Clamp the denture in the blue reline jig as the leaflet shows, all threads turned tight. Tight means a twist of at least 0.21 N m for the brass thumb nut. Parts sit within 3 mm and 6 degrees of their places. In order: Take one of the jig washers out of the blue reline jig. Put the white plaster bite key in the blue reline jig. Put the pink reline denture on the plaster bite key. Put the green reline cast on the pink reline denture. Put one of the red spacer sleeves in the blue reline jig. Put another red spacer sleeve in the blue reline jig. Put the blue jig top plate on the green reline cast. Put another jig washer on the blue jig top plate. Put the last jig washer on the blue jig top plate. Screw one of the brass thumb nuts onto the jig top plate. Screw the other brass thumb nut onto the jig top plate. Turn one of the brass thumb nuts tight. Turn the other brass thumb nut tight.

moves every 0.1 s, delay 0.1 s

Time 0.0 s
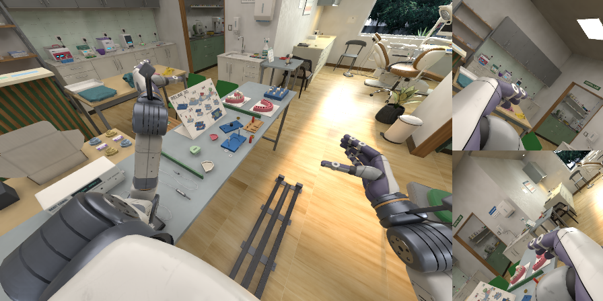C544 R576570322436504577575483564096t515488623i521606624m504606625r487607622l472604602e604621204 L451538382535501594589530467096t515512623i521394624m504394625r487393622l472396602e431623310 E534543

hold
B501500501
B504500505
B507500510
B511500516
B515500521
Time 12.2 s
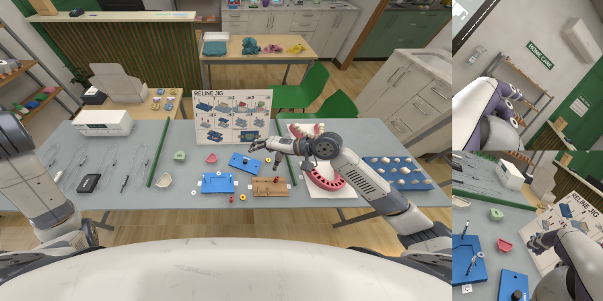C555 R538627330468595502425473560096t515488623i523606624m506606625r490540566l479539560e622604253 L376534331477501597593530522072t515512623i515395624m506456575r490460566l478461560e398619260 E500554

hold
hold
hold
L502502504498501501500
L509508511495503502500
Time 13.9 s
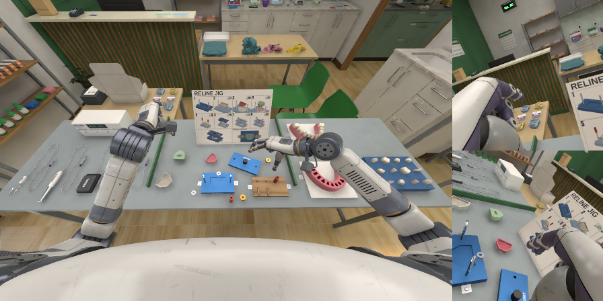C555 R538627330468595503425473560096t515488623i523606624m506606625r490540566l479539560e622604253 L452602356517581556522552417072t515512623i515395624m506456575r490460566l478461560e407625257 E500554

L572560466487533518500e507504495
L563552462489531515500e507504495
L552543463491527512500e506503495
L539532468494522509500e504503496
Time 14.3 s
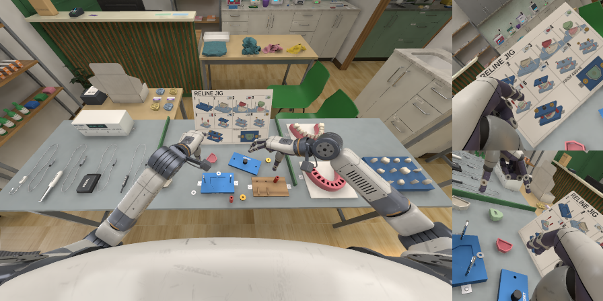C555 R538627330468595503425473560096t515488623i523606624m506606625r490540566l479539560e622604253 L481626340515593533471536411072t515512623i515395624m506456575r490460566l478461560e410628255 E500554

L528523475496516506500e502502498
L516513484498510503500e501501499
L507506493
L501502498499501500500
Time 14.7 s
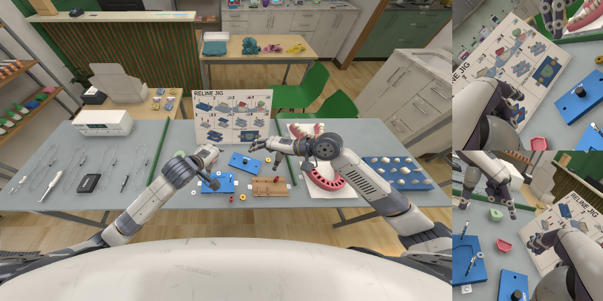C555 R538627330468595503425473560096t515488623i523606624m506606625r490540566l479539560e622604253 L491634331513596526451528418072t515512623i515395624m506456575r490460566l478461560e412628253 E500554

hold
hold
L500499501
hold
hold
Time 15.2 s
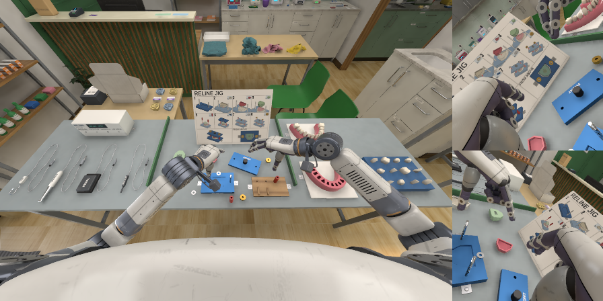C555 R538627330468595503425473560096t515488623i523606624m506606625r490540566l479539560e622604253 L491635331513596525451528418072t515512623i515395624m506456575r490460566l478461560e412628253 E500554

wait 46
L500501500t500499501i500502501
L500505503498500501500t500488501i500517499
L501511506495500503500
L502521511491500505500t500487501i500513494
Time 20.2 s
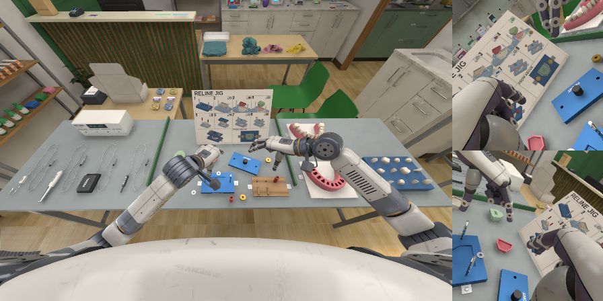C555 R538627330468595503425473560096t515488623i523606624m506606625r490540566l479539560e622604253 L491636332512597523451526417060t515507624i515407625m506456575r490460566l478461560e412628254 E500554

R500500501 L503530514488499506500i501513484
L503537516487499506500t500496497i501511485
L503542514488499505500t500494492i501509490
L501542509492500504500t501489485i501507498
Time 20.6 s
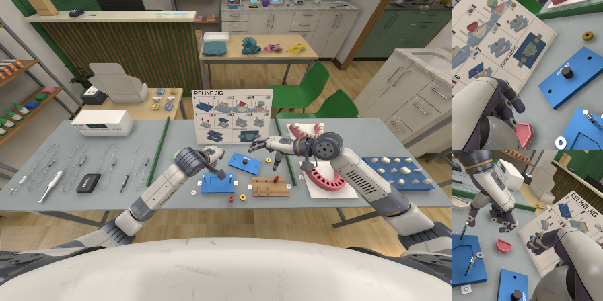C555 R538627331468595503425473560096t515488623i523606624m506606625r490540566l479539560e622604253 L492647336504600509450510414041t515496624i516423610m506456575r490460566l478461560e417629261 E500554

L500538505495500503500t501490484
L500528502t500490489
L500519500t500491496
L500510500t500496499i501506498m500500499r500499499l501500499
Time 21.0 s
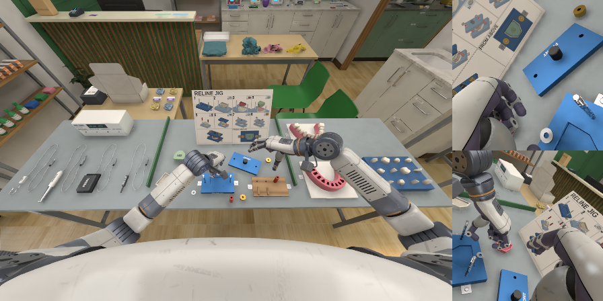C555 R538627331468595503425473560096t515488623i523606624m506606625r490540566l479539560e622604253 L492664339500600500450499413024t516482607i517430608m506456575r490460566l478461560e420629262 E500554

Li500501500r501500500l501500500
Lt501498500i500499500
Lt500499499i500500499
Lt501498500i500499500m500500501
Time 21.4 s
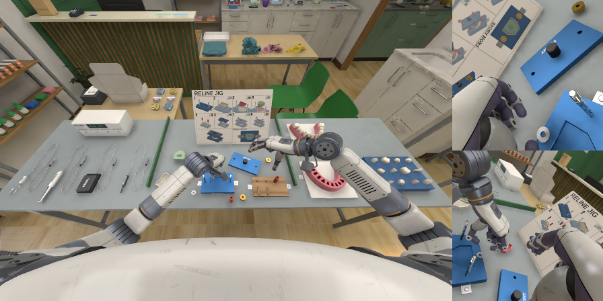C555 R538627331468595503425473560096t515488623i523606624m506606625r490540566l479539560e622604253 L492665339500600500450500413019t517478607i517431607m506456574r490460566l479461559e420629261 E500554

Lt500499500
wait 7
L499507500
L499513500
L499517500
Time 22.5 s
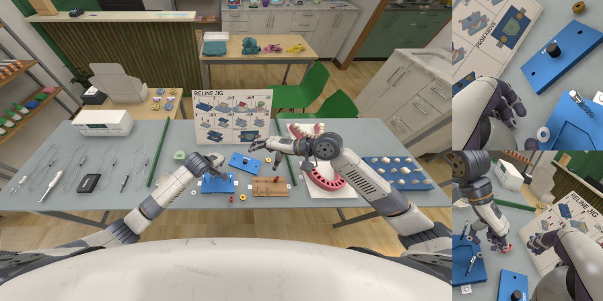C555 R538627331468595503425473560096t515488623i523606624m506606625r490540566l479539560e622604253 L492666339500600500450500413018t517476606i517431607m506456575r491460566l479461559e420630261 E500554

L499517501
L500515500
L500512500
L500510499
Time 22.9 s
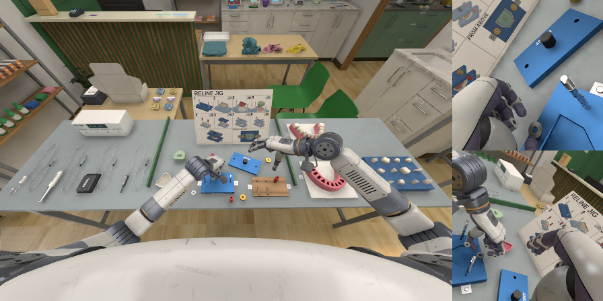C555 R538627331468595503425473560096t515488623i523606624m506606625r490540566l479539560e622604253 L492673339500600500450500413018t517476606i517431607m506456575r491460566l479461559e421630260 E500554

L500508500
hold
L500501500
hold
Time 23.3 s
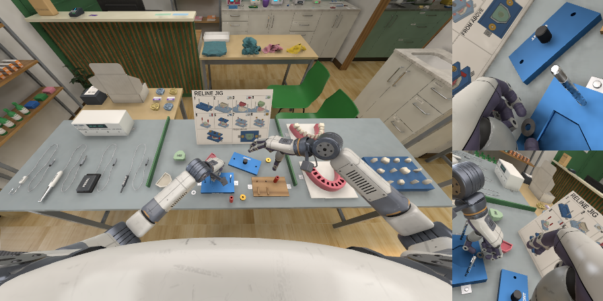C555 R538627331468595503425473560096t515488623i523606624m506606625r490540566l479539560e622604253 L492676339500600500450500413018t517476606i517431607m506456575r491460566l479461559e421630259 E500554

Lt500495500i500505500
hold
Lt501496500i501505500
Li501505500
Lt500498500i500505500
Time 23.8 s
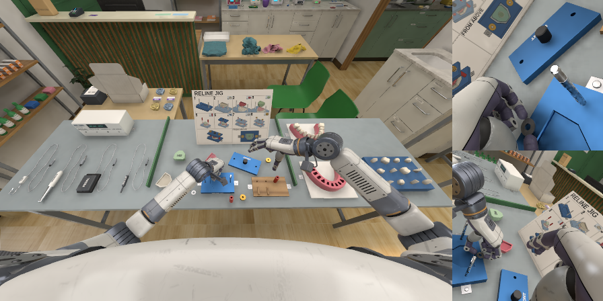C555 R538627331468595503425473560096t515488623i523606624m506606625r490540566l479539560e622604253 L492676339500600500450500413011t517472606i517435607m506456575r491460566l479461559e421630259 E500554

Lt500498500i500505500
Lt500497500i500499500
Lt500500499i500502499m500500499
Lt500498498i501504498m500500497r500500498l500500498
Lr500500497
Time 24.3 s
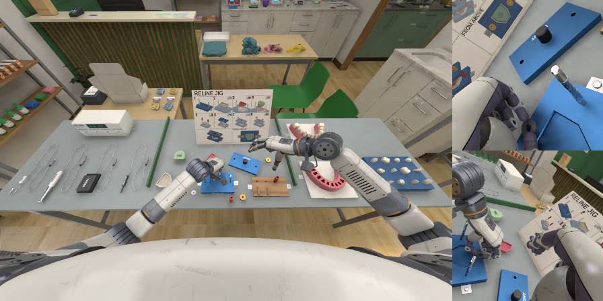C555 R538627331468595503425473560096t515488623i523606624m506606625r490540566l479539560e622604253 L491676339500600500450500413007t517470606i518438608m506456575r491460566l479461559e421630259 E500554

Lt501497499i501505498m500500497l500500497
Lt500497499m500500497r500500497
Lm500500497r500500497l501500498
Lm500500497l501499498
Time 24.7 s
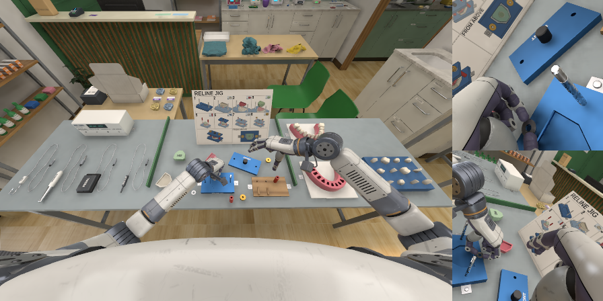C555 R538627331468595503425473560096t515488623i523606624m506606625r490540566l479539560e622604253 L491676339500600500450500413007t518469606i518438608m506456571r491460563l479461557e421630259 E500554

Lm500500497r499500497l500499498
L500500500
L500495500m500500497r500499498l500499498
L500489500
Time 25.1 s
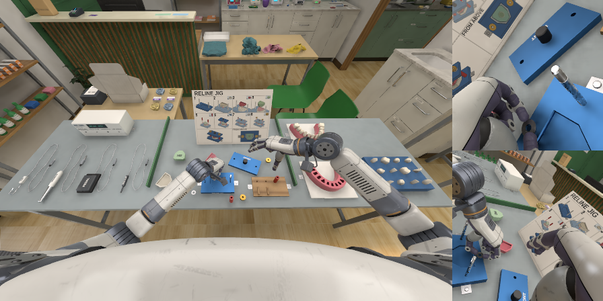C555 R538627331468595503425473560096t515488623i523606624m506606625r490540566l479539560e622604253 L491676339500600500450500413007t518469607i518438608m506456567r490460560l479460554e421630259 E500554

L500483501
L498481501m500499499r499499499l500500499
L494479501
L488478502
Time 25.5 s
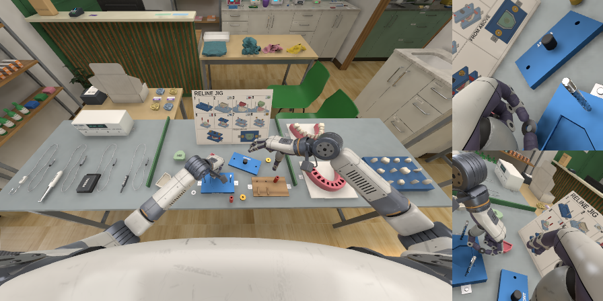C555 R538627331468595503425473560096t515488623i523606624m506606625r490540566l479539560e622604253 L491670339500600500450500413007t518469607i518438608m507456564r490459558l479459552e420630260 E500554

L478479505
L468482506
L457489508
L451497509
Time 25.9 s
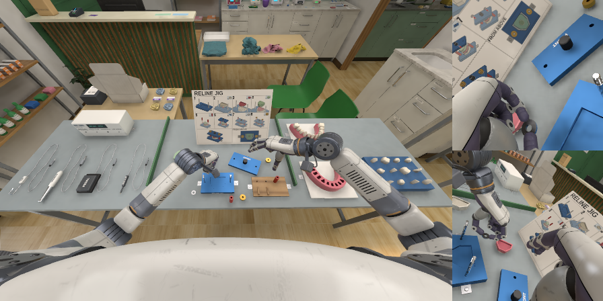C555 R538627331468595503425473560096t515488623i523606624m506606625r490540566l479539560e622604253 L483661340500600500450500413007t518469607i518438608m506455564r490459558l478459552e413627261 E500554

L452506509
L456513508
L467519506
L478523505
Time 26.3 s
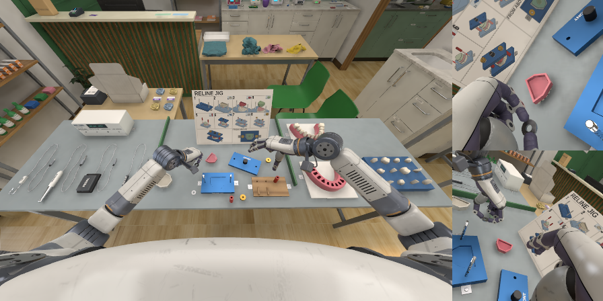C555 R538627331468595503425473560096t515488623i523606624m506606625r490540566l479539560e622604253 L463663344500600500450500414007t518469607i518438608m506455564r490459558l478459552e401621259 E500554

L487524503
L493523501
L497521500
L499518500
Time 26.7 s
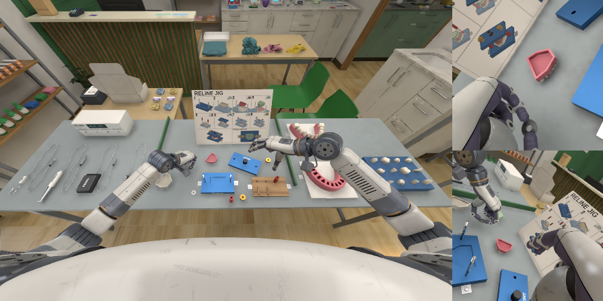C555 R538627331468595503425473560096t515488623i523606624m506606625r490540566l479539560e622604253 L456672346500600500450500413007t518469607i518438608m506455564r490459558l478459552e399620257 E500554

L500515500
L500513500
L500509500
hold
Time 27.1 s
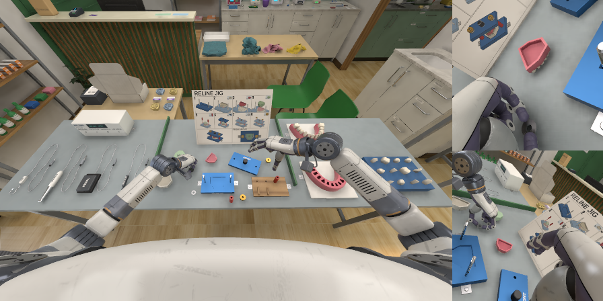C555 R538627331468595503425473560096t515488623i523606624m506606625r490540566l479539560e622604253 L456679346500600500450500413007t518469607i518438608m506455564r490459558l478459552e400622256 E500554

hold
Lt500498499i500504499r500499500
R500500500 L500500500t500499500i500501500
Lt500501500i500499500r500501500
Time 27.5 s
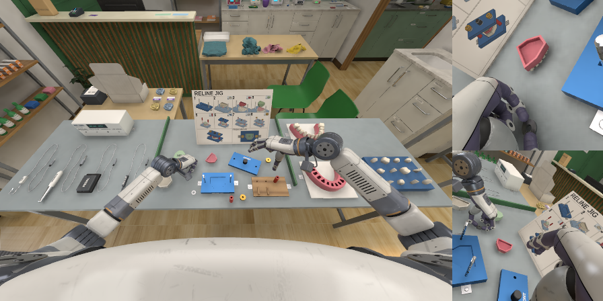C555 R538627331468595503425473560096t515488623i523606624m506606625r490540566l479539560e622604253 L456680346500600500450500413007t518469607i518438608m506455564r490459558l478459552e400622256 E500554

Lt500504500i500497500r500501500
Lt500506500i500494500
Li499492500m500501505r500500503l500502502
Lt499503500i499493500m500501507r500501504l500502505
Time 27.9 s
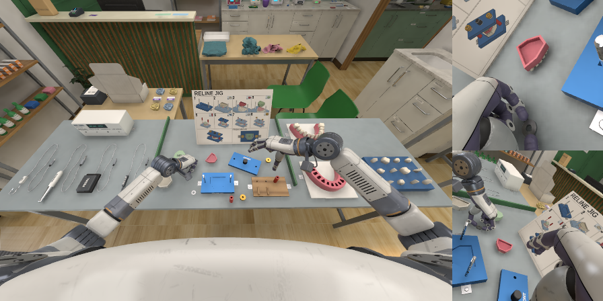C555 R538627331468595503425473560096t515488623i523606624m506606625r490540566l479539560e622604253 L456680346500600500450500413013t518473607i518436608m506455564r490459558l478459552e400622256 E500554

Li499495499m500501507
Lm500500505r500500502l501500503
Li500500499r500500502l501499503
Li500502500m500500502r500500502l501500502
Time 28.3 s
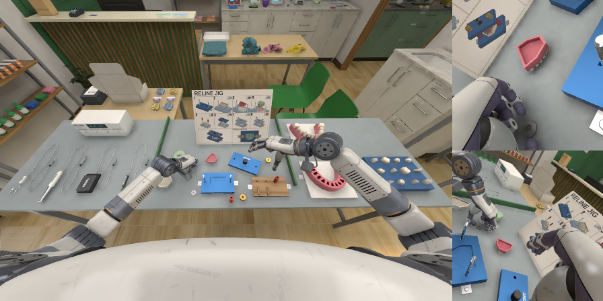C555 R538627330468595503425473560096t515488623i523606624m506606625r490540566l479539560e622604253 L456680346500600500450500413018t517476607i517429607m506457571r490460562l478461556e400622256 E500554

L500499500r500500502l500500502
L500498500r500500502
L500493500r500500502
L500487500
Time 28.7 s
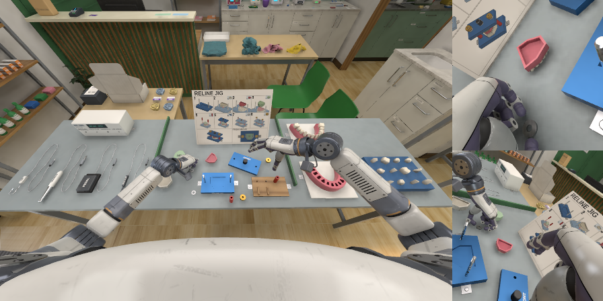C555 R538627330468595503425473560096t515488623i523606624m506606625r490540566l479539560e622604253 L456679346500600500450500413018t517476607i517430607m506457574r490460565l478461559e400622256 E500554

L500479500
L500474500
L500476500
L500484500
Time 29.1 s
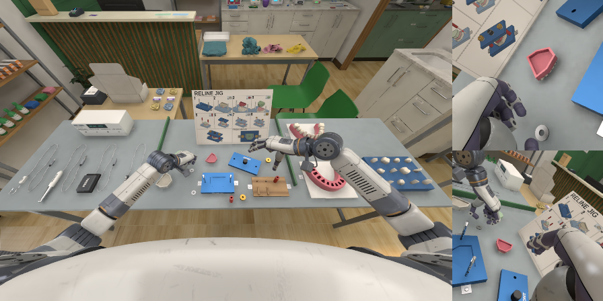C555 R538627331468595503425473560096t515488623i523606624m506606625r490540566l479539560e622604253 L456670346500600500450500413018t517476607i517430607m506457574r490460566l478461559e398620256 E500554

L500492500
hold
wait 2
Lt500500501i500499503m500500501
Lt501505508i500492511m499499512
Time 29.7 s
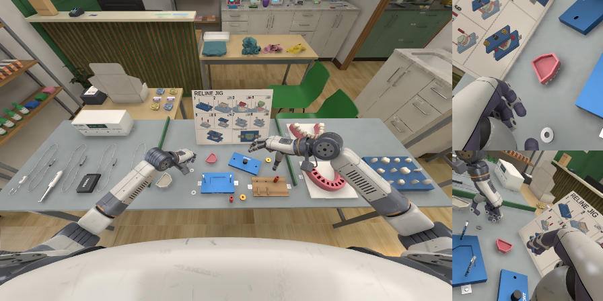C555 R538627330468595503425473560096t515488623i523606624m506606625r490540566l479539560e622604253 L456667346500600500450500413018t517476607i517430607m506457574r490460566l478461559e397619257 E500554

Lt501518516i501478517m498486535
Lt501529515i504470513m499463546
Lt498529507i506479505m501443535
Lt498517501i506492500m502459516
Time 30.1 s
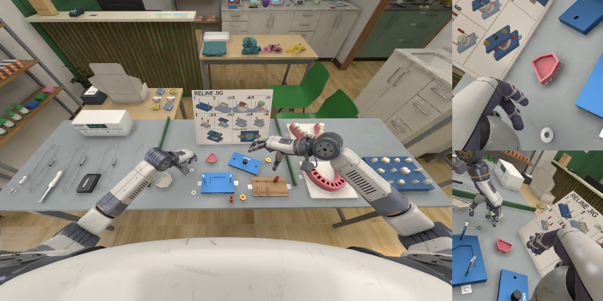C555 R538627330468595503425473560096t515488623i523606624m506606625r490540566l479539560e622604253 L456667346500600500450500413068t518500624i519401626m505432619r490460566l478461559e397619257 E500554

Lt498508499i503496499m501474502
Lm500489499
hold
hold
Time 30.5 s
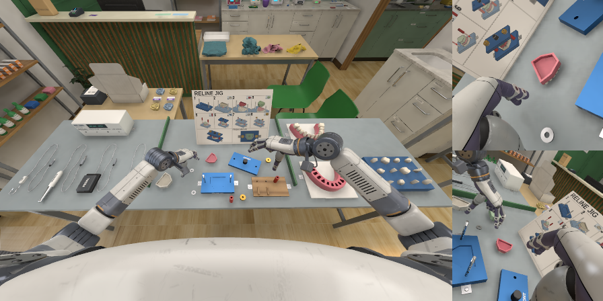C555 R538627331468595503425473560096t515488623i523606624m506606625r490540566l479539560e622604253 L456667346500600500450500413096t515512623i523395625m506395626r490460566l478461559e397619257 E500554

L499494500500498500500
L497488499501496499500t500495501i500506501m500505500
L493489496502490498500t500488501i500512501m500512500
L489494492503483498500t500485501i500511500m500512500
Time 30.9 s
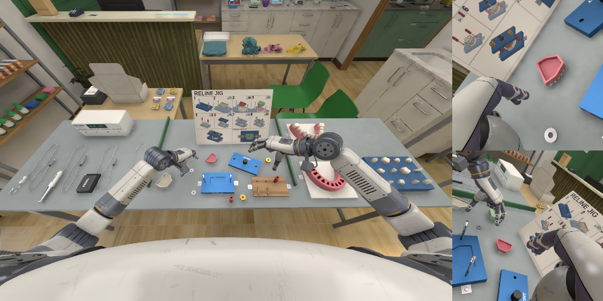C555 R538627330468595503425473560096t515488623i523606624m506606625r490540566l479539560e622604253 L455665346500600501452501412096t515511623i523397625m506395625r490460566l478461559e397619256 E500554

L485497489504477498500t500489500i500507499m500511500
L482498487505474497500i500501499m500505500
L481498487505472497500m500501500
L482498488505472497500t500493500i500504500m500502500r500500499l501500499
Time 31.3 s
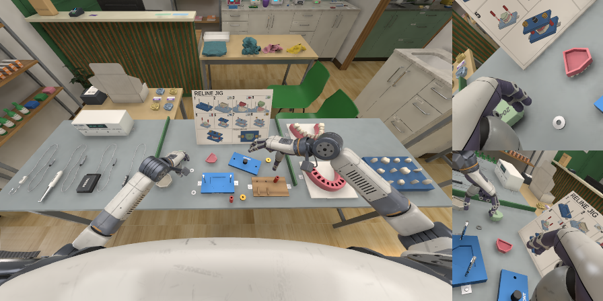C555 R538627331468595503425473560096t515488623i523606624m506606625r490540566l479539560e622604253 L449663341504600508486508401071t515496624i523408625m506410625r490460566l478461559e399623245 E500554

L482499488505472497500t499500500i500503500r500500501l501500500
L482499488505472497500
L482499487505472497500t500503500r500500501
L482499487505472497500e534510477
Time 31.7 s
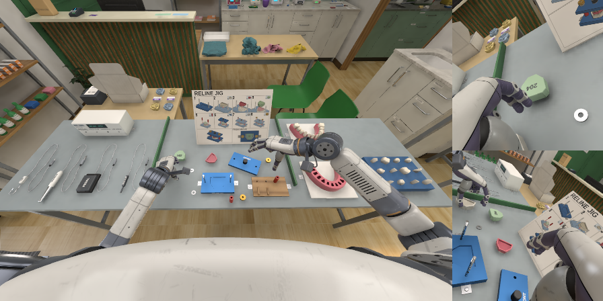C555 R538627330468595503425473560096t515488623i523606624m506606625r490540566l479539560e622604253 L441662337504599517527515405068t515495624i523411625m506411625r490460566l479461559e410629231 E500554

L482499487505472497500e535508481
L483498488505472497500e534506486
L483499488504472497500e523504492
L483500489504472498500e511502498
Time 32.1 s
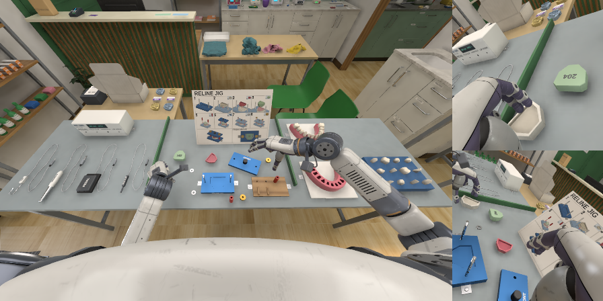C555 R538627331468595503425473560096t515488623i523606624m506606625r490540566l479539560e622604253 L433661331500597525564519425069t515495624i523411625m506411625r490460566l479461559e424633222 E500554

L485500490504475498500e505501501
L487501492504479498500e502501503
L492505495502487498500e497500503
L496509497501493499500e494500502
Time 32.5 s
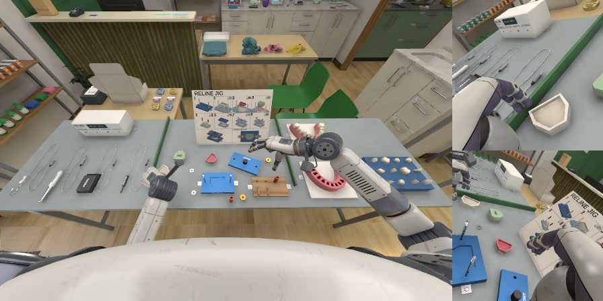C555 R538627330468595503425473560096t515488623i523606624m506606625r490540566l479539560e622604253 L427661328495595529585520452069t515495624i523411625m506411625r490460566l479461559e427633221 E500554

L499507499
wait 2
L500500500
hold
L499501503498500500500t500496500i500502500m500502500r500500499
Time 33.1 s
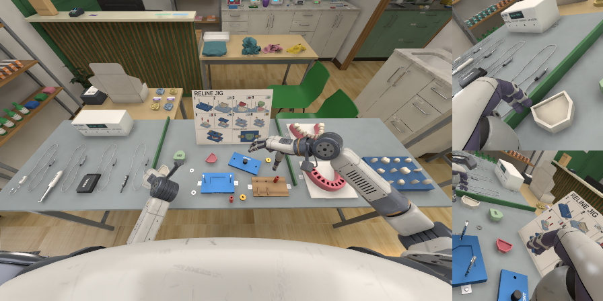C555 R538627330468595503425473560096t515488623i523606624m506606625r490540566l479539560e622604253 L426663327494595530587519455069t515495624i523411625m506411625r490460566l479461559e426633222 E500554

L497503508496500499500t500489500i500505500m500505499r500500498l500500498
L494507516492499498500t500495500i500503500m500502499r500500499l499500500
L491510525487499497500t500502500i501500500m501500500r500500501l500500501
L490512530484499497500m500499501r500500501
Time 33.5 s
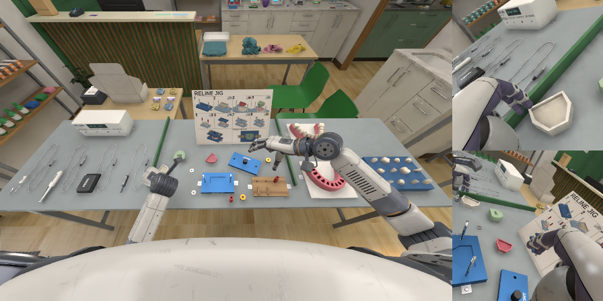C555 R538627331468595503425473560096t515488623i523606624m506606625r490540566l479539560e622604253 L425665330495597524588516454058t515488624i523415625m506415625r490460565l479461558e426634227 E500554

L489515530484499497500
L491516523488499497500t500495500i500505500m500505500
L495515512493499498500t500495500
L498510504t500495500i500505500m500505500
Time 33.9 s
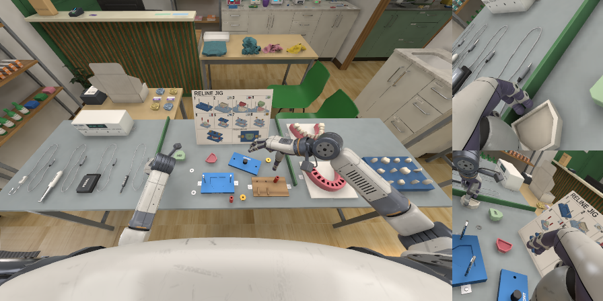C555 R538627330468595503425473560096t515488623i523606624m506606625r490540566l479539560e622604253 L421670340499600504589503454063t515492624i524414625m506414626r490460566l479461560e428634246 E500554

L499506500499500500500t500501500i500505500m500499500
Lt500496500i500502500m500501500
Lt501487499i499505500m500506499r500499498l500500498
Lt502478497i499508499m499509498r500500497
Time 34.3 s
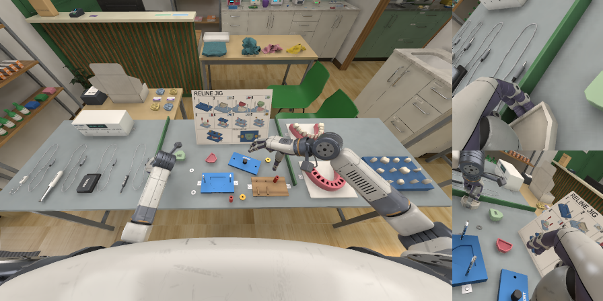C555 R538627331468595503425473560096t515488623i523606624m506606625r490540566l479539560e621604253 L420673343500600500589500454056t515491624i524419625m507420625r490460566l479461560e428634249 E500554

Lt502476497i499509499m499509498r500500497l501500497
Lt502475496i499510499m499510498r500500497
Lr500500497l501499497
Lr500500497
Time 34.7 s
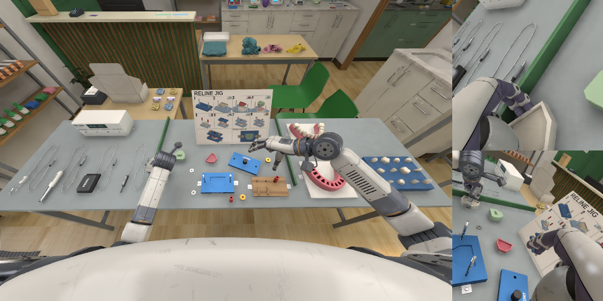C555 R538627331468595503425473560096t515488623i523606624m506606625r490540566l479539560e622604253 L421673342500600500589500454054t515489624i524420625m506420625r490460563l479461557e428634249 E500554

L498501499t502476497m500511498r500500497l500500498e496499499
L499495499r500500497l500500498
L502486498500501500500
L512477497500506500500r500499498l500499498
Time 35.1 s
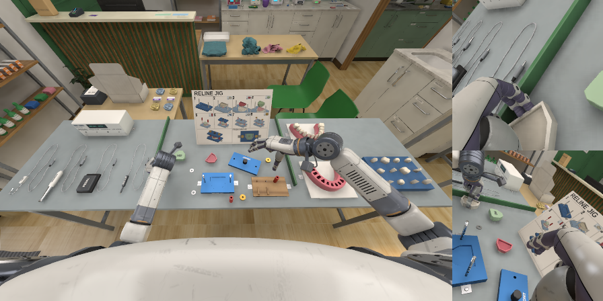C555 R538627331468595503425473560096t515488623i523606624m506606625r490540566l479539560e622604253 L421673342500600500589500454054t515489624i523420625m507420625r490460559l479460554e428634249 E500554

L525472495500511500500
L537472492500516500500
L545476490500519500500t501477496r499499499l500499499e500500493
L549479490500521500500e500500495
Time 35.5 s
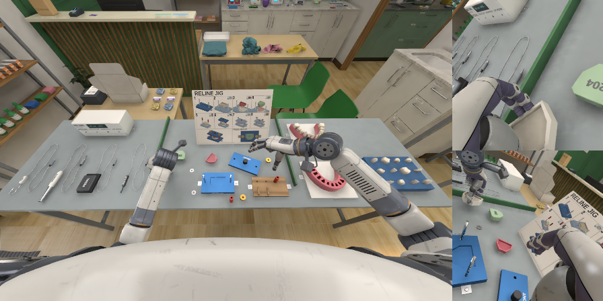C555 R538627330468595503425473560096t515488623i523606624m506606625r490540566l479539560e622604253 L430662340500600500581500442054t515488624i524420626m507420625r490459557l479459552e428634247 E500554

L549480490500522500500e502501498
L550480490500522499500r500498499e504501500
L550480490500521499500e505501503
L550480490500521500500e499498511
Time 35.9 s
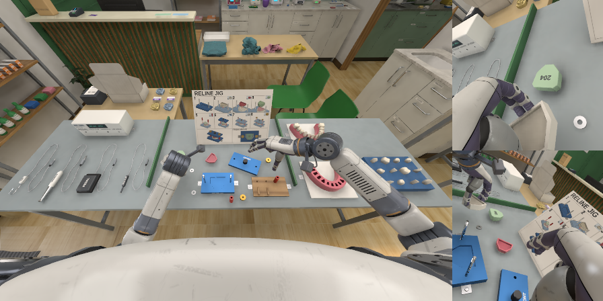C555 R538627330468595503425473560096t515488623i523606624m506606625r490540566l479539560e622604253 L451654335500600500559500419053t515488624i524420626m507420625r490458556l478458551e429635246 E500554

L550481490500522500500e494497518
L549480490500522499500e500497519
L549482490499522499500
L548487491500521499500
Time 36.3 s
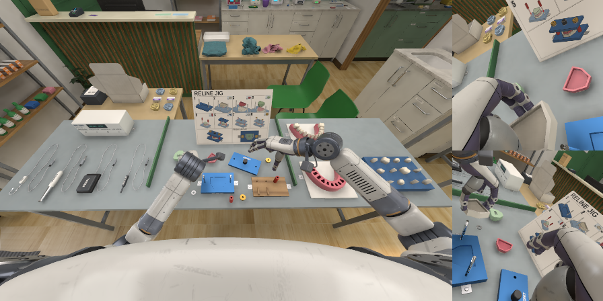C555 R538627330468595503425473560096t515488623i523606624m506606625r490540566l479539560e622604253 L471646331499600500531501405053t515488624i524420626m507420625r490457556l478458551e429634252 E500554

L542496492500518500500
L533509493500514500500e502499505
L523521495500510499500e493499501
L511527498500506499500e491500495
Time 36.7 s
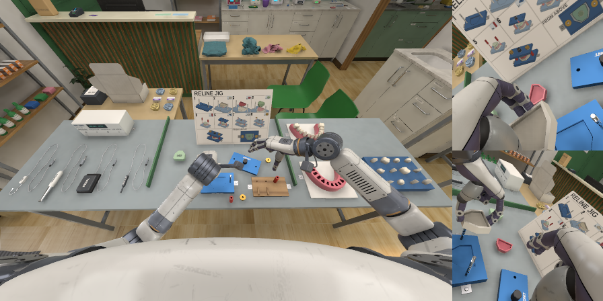C555 R538627331468595503425473560096t515488623i523606624m506606625r490540566l479539560e622604253 L489644327499600500505500400053t515488624i524420626m507420625r490457556l478458551e433634256 E500554

L505527499e494501492
L502526499
L501525499500500500500
L500524500
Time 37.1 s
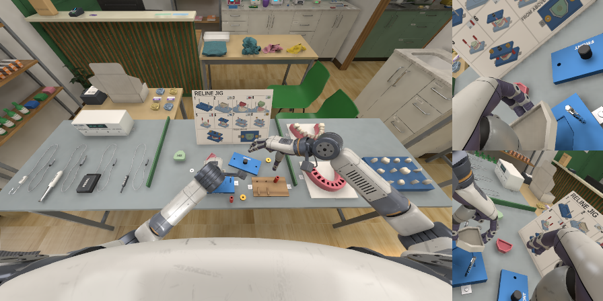C555 R538627330468595503425473560096t515488623i523606624m506606625r490540566l479539560e622604253 L493654326500600500500500400053t515488624i524420626m507420625r490457556l478458551e430634253 E500554

L499524500
L499521500
L500516500
L500509500
